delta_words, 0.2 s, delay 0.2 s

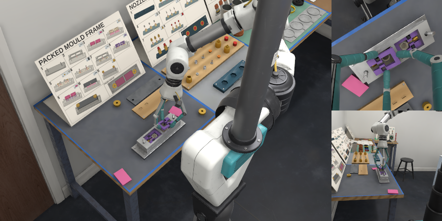R 4 1320 1010, -14 98 -16, -96 -10 25, 43, tips 0 -27 199, 24 15 199, -24 14 199. Base. Camera 2182, 0 78 63, 100 -1 0

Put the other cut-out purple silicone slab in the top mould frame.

R right 1 down 4 away 2 tipaway 0 close 15t500507498i493496498m508494497 B500500500
